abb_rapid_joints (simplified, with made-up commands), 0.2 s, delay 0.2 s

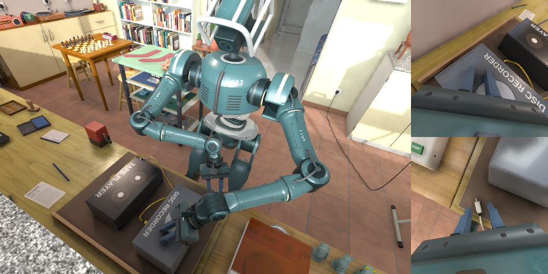R joints 67 5 -98 108 -137 78 71, 343 114 47, 32 26 -91, 60 -80 -2, 36. L joints 70 35 -83 84 -99 36 -10, 603 60 111, 44 -60 -67, -81 -59 0, 22. Torso joints 382. Base. Camera 801 280 767, -68 -33 -66, -48 88 5
T_ROB_R: MoveAbsJ [67.3,4.6,-97.8,107.6,-137.1,78.4,70.9], v10, fine, tool0;
T_ROB_R: g_MoveTo 35.8;
T_ROB_L: MoveAbsJ [70.0,35.5,-82.9,83.7,-98.7,35.9,-9.7], v10, fine, tool0;
T_ROB_L: g_MoveTo 22.5;
Set_torso [381.7];
Set_base [0.0,0.0,0.0];

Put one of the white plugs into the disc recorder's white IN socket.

T_ROB_R: MoveAbsJ [66.3,4.2,-98.8,106.2,-138.4,77.2,70.6], v60, fine, tool0;
T_ROB_R: g_MoveTo 20.7;
T_ROB_L: MoveAbsJ [69.9,35.4,-83.1,83.6,-98.8,36.0,-9.7], v20, fine, tool0;
Set_base [0.0,0.2,0.0];
